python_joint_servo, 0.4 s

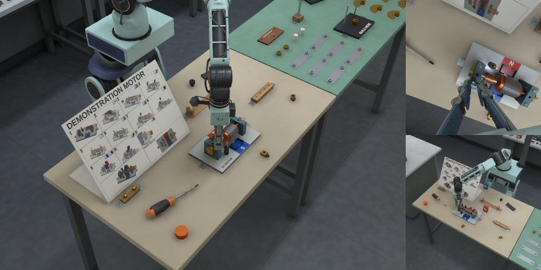R joints -15 60 -49 89 52 56 91, 560 -156 90, 0 0 -100, -63 78 0, 16. Torso joints 412. Base. Camera 1245 -1118 1301, -44 56 -71, 79 62 0
arm.servo_j([-0.263, 1.039, -0.849, 1.561, 0.900, 0.971, 1.580])
arm.gripper.move(0.016)
torso.move(0.412)
base.move(0.000, 0.000, 0.000)

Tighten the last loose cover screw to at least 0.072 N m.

arm.servo_j([-0.165, 0.964, -0.680, 1.557, 0.726, 0.896, 0.739])
